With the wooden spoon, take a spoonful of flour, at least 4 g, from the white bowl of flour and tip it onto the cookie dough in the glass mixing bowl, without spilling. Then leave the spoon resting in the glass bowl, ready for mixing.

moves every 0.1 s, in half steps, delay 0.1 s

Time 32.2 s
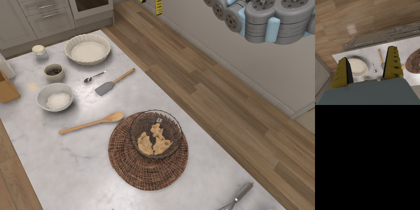C557 R505606461495600500568504427092e550551425

hold
R499502498500498500500
R488504492503494500500
R471508477507484499500
R451512460513472500500
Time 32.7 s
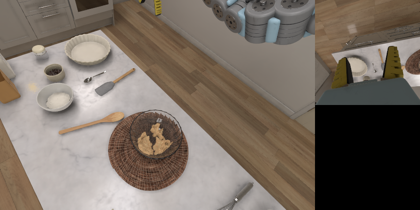C557 R501607459495600502573505432092e549552424

R432516442517462502500e468524451
R415522419520450502500e461530434
R402526394521440503500e462540425
R397530369524434507500e467550416
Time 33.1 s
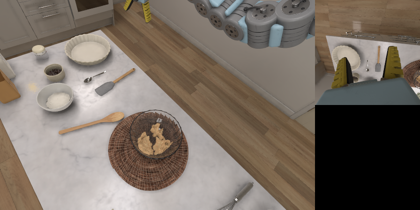C557 R484611442491599514592514464092e541559410

R396536339525426508500e474558402
R402538309525420511500
R414538286521416513500
R433536262518414516500
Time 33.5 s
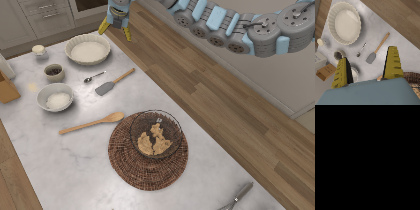C557 R461620395470593520592522533092e536572387

R457532247515414519500
R484530241512416521500
R510522245508420522500
R533512257503426523500e549562408
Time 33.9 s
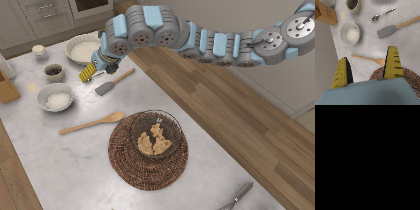C557 R459625346451587506558527577092e541585362

R550504277501432523500e553558417
R561496304498440523500e556550430
R567492333497450521500e554540443
R563486363496458517500e547530456
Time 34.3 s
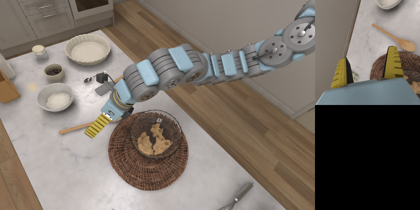C557 R474624298440577479510533594092e553596346

R556488395496466514500e540524467
R544488425496476511500e532518479
R529492453496484508500e521512488
R513496479
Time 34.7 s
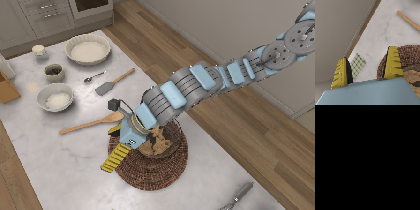C557 R482622284439572469493535594092e560600340

hold
hold
hold
hold
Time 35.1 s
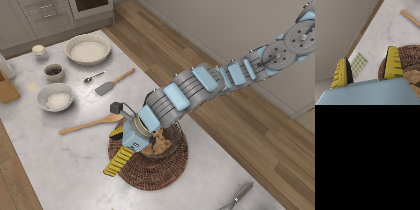C557 R482622283439572468492535593092e560600340

hold
B500496502
B500490504
B500482507
B500475511
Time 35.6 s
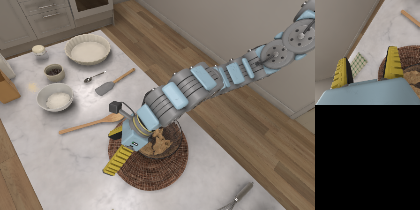C557 R481622284439572467491535593092e558600342

B500468514
B499462517
R498500501 B498456519
B498450521
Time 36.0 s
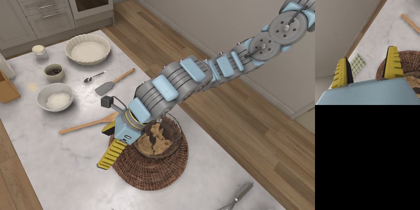C557 R476622289441572464486535593092e550600349

B497445523
B495441525
B494438527
B493434529
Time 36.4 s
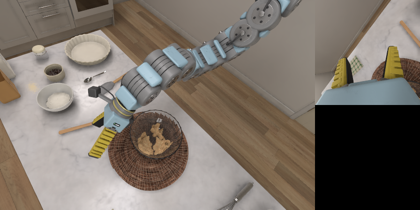C557 R466622297444572459478535591092e536600362

B491432529
B489431529
B487431530
B485432530
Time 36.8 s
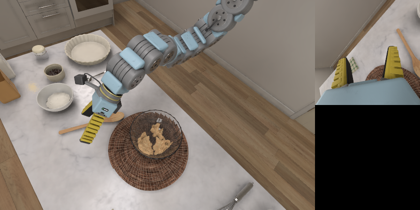C557 R458622305448572455471535589092e521600378

B484433529
B484435529
B483438528
B482442526
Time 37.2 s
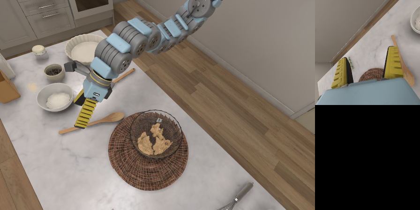C557 R450622317452572450462535586092e507600394

B482445524
B483450523
B484456521
B485462518
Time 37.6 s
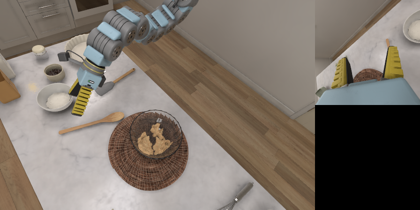C557 R446622326456572446457535583092e497600406

B486468515
B489474512
B492480509
B494487506
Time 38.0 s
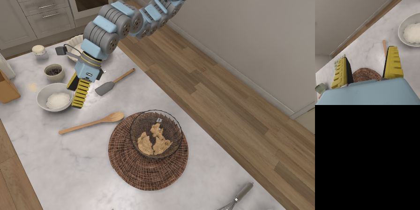C557 R443622330458572445454535581092e491600414

B497494503
hold
hold
hold
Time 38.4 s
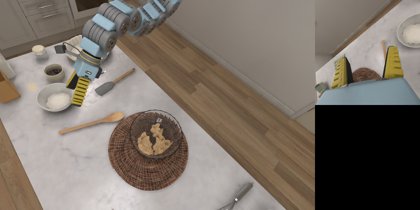C557 R443622331458572445454535581092e490600415

hold
R500502500
R500508500e500508500
R500522500e500522500
R500536500e500536500
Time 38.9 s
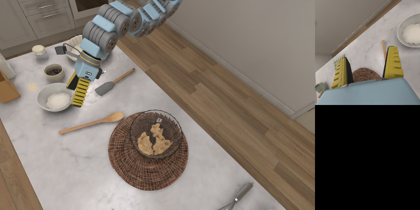C557 R443624331458572445454535581092e490602415

R500546500e501544502
R500550500e501546502
R501548502e501546502
R501546502e501544502
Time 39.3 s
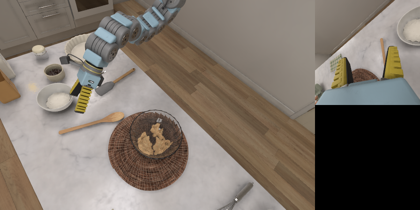C557 R443635331458572445454535581092e491612415

R500540500e500540500
R500540500e500540500
R500540500e500540500
R500540500e500540500
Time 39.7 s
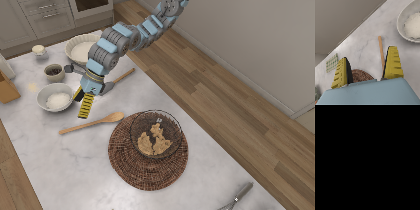C557 R444644331458572445454535581092e491621415

R500540500e500540500
R500540500e500540500
R500534500e499538498
R500524500e497532497
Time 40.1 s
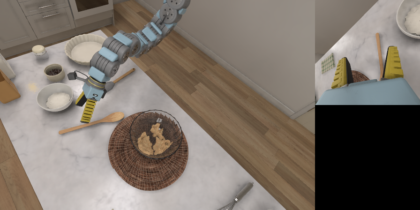C557 R443653331458572445454535581092e491630415

hold
hold
hold
R500502500
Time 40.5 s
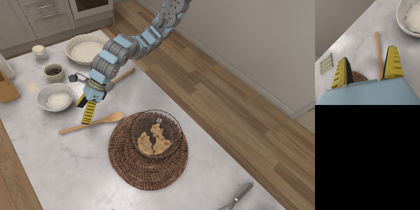C557 R443654331458572445454535581092e490632415

hold
R500502500500500500460
R500504500503500497460
R501506502506500495460
R503512500511500491460
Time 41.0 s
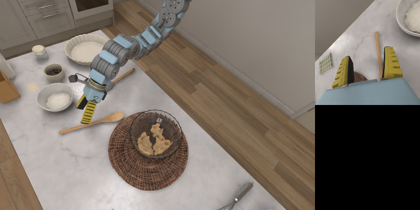C557 R444655331459574446454534582054e490631414

R504520502518500488471
R504524502524500482500
R505528503527500480500
R507528505529500479500
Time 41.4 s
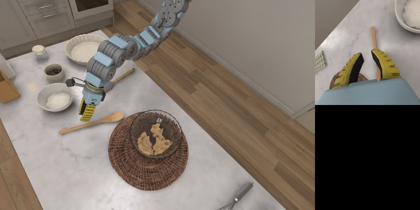C557 R444659331467584457457527586025e487626406

R507528505529500479500
R507528505529500479500
R505526503529500479500
R505526503527500480500
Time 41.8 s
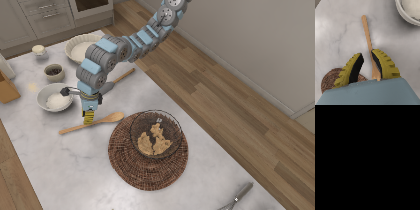C557 R446666332482596477460514591025e483618394

R507526505526500481500
R507530505523500484500
R504528502517500489500
R504530502511500494500
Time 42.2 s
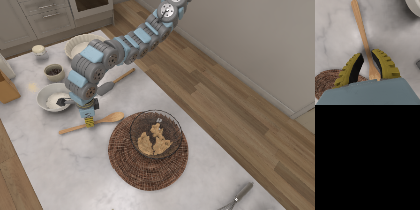C557 R447673333496600496461502592025e482611383

R501530502506500498500
R500526503
R501520502500500500500
R500514500
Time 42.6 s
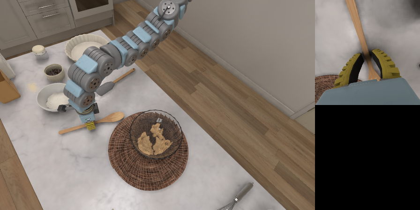C557 R447678333498600499461500592026e482611380

R500512500500500500497
hold
hold
hold
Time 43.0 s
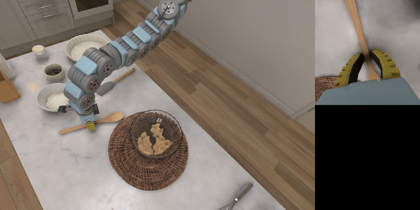C557 R447678333498600500461500592025e482610380

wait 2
R500506500
R500500500
hold
R500500500498500501490
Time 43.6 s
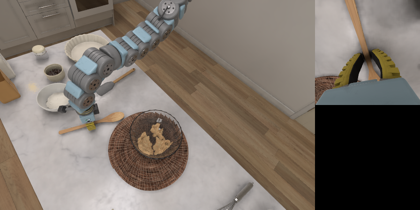C557 R447678333498600499461500592024e482610380

hold
R500500500500500500492
R500500500
hold
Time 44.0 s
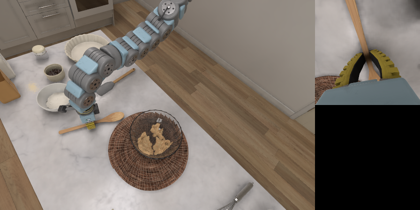C557 R447678333498600499461500592015e482611380

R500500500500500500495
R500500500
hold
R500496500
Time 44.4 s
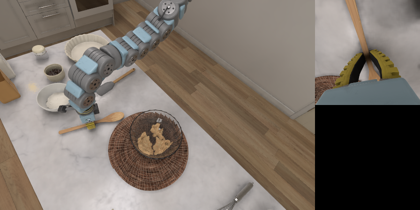C557 R447678333498600499461500592013e482611380

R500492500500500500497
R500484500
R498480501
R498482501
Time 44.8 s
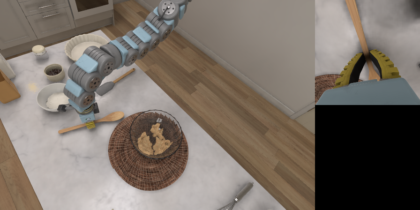C557 R447676333497600499461500592013e482610381

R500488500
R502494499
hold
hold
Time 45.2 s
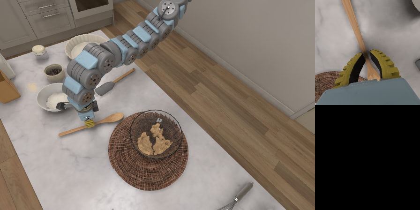C557 R447673333498600499461500592016e481609381

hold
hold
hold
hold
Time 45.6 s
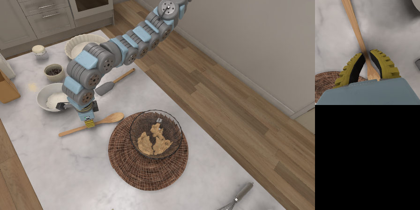C557 R447673333498600499461500592016e481609381

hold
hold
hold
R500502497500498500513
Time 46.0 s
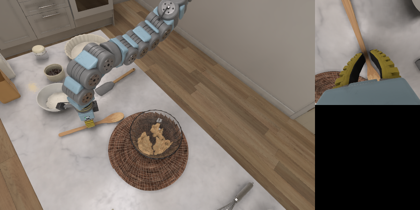C557 R447673333498600499461500592010e481609381

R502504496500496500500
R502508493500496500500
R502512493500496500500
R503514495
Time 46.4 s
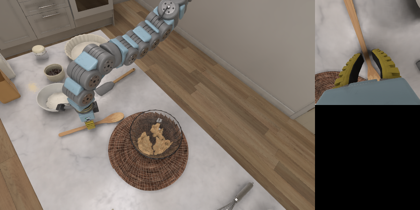C557 R448675332498600499459500591025e482609379

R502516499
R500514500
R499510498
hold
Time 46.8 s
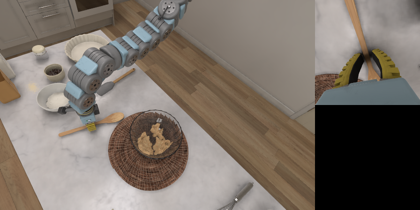C557 R448678332498600499458500591025e482610379

hold
R502500499500500500488
hold
hold
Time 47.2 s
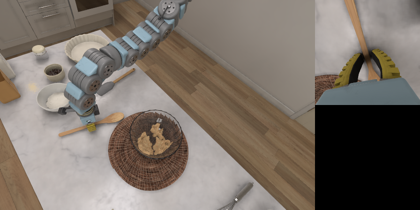C557 R448678332498600499458500591015e482610379

hold
R500500500500500500494
hold
hold
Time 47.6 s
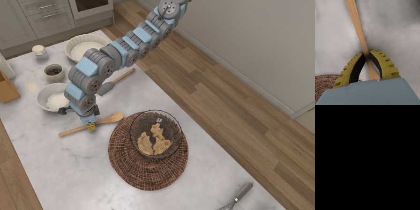C557 R448678332498600499458500591013e482610379

hold
R500494500
R500488500
R497480500
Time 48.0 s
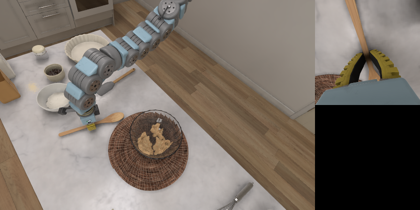C557 R448677332498600499458500591013e482609379

R498476501
R500478500
R500486500500500500500
R500492500
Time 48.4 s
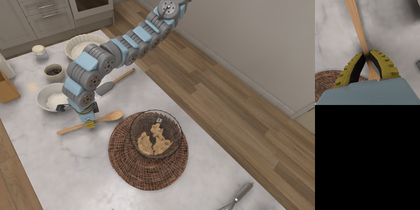C557 R448673332498600499458500591013e482608380

hold
hold
hold
R495496497500496500500
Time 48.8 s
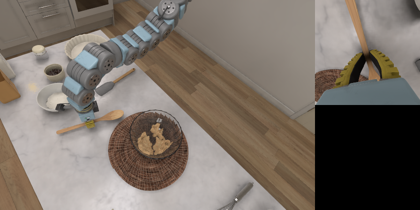C557 R448672332497600499458500591013e482608380

R489492493500490500500
R481486487500484503500
R473482483498476504500
R469476479498470504500
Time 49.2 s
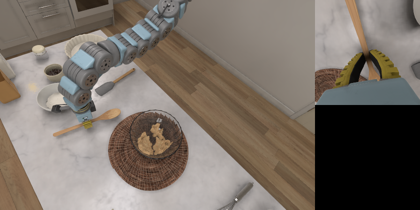C557 R444669329496600498447500585013e480603377

R464472478499468506500
R467470478499466506500
R469472481498464507500
R472474484497464505500
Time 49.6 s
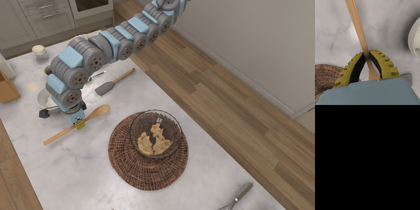C557 R437663325493600496427498568013e477594372

R473474486498466504500
R474476490498466504500
R480480491497466503500
R479484497494466502500
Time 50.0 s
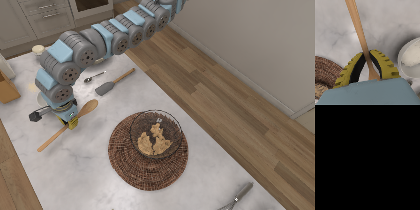C557 R431658322492599491410497543013e473588371

R479486497494466502500
R483490501496464501500
R483488501494464499500
R482490507494466499500
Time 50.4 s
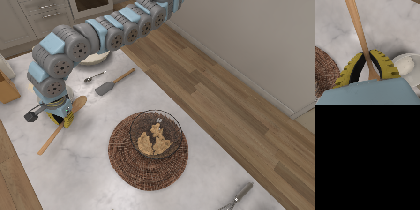C557 R427655322494599486402497521013e468588374

R483490511494466499500
R485488513493466501500
R483490517493466501500
R482492520494464499500
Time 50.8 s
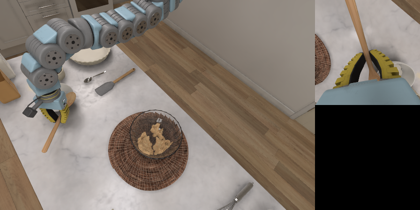C557 R423653325499598480400497491013e463589380

R482492522496464498500
R483492527494466499500
R484494528494470499500
R486500527493474498500
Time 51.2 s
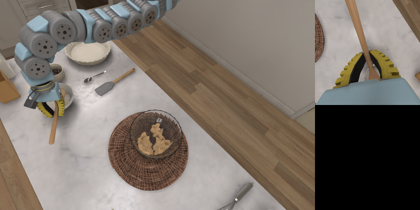C557 R419651331505597476406496467013e457590386

R487506521490480498500
R490518519489490496500
R494524515488496495500
R495522512488498495500
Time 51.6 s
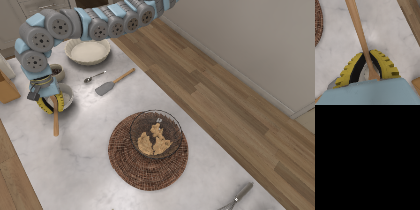C557 R417655335509595470408496460013e453594394

R493520511489500496500
R495516507493500498500
R498512507496500498500
R498508504
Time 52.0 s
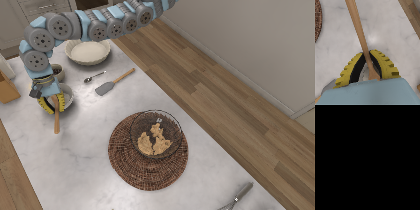C557 R416658336512593464409496460013e451598398

R500506503499500498505
hold
hold
hold
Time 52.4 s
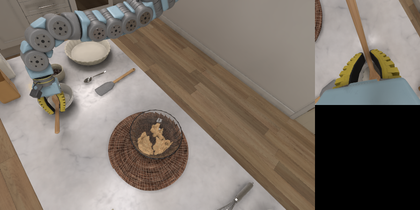C557 R416659337512592464409496460017e451599399

R498502501501500502516
hold
hold
hold
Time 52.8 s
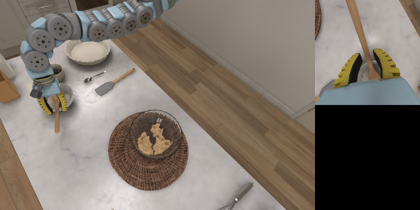C557 R416659337512593464409496460034e451599398

hold
hold
hold
hold
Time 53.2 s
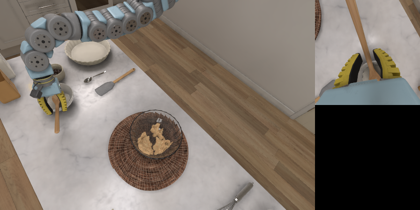C557 R416659337512593464409496460034e451599398

hold
hold
hold
hold
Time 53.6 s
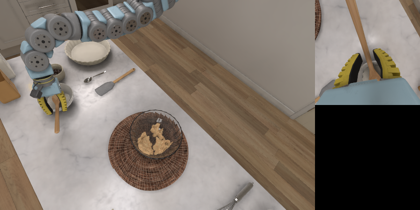C557 R416659337512593464409496460034e451599398

hold
hold
hold
hold
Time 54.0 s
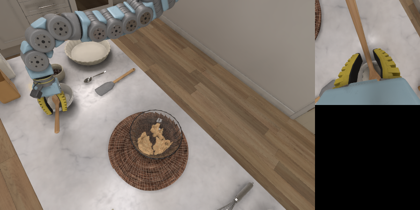C557 R416659337512593464409496460034e451599398

hold
hold
hold
hold
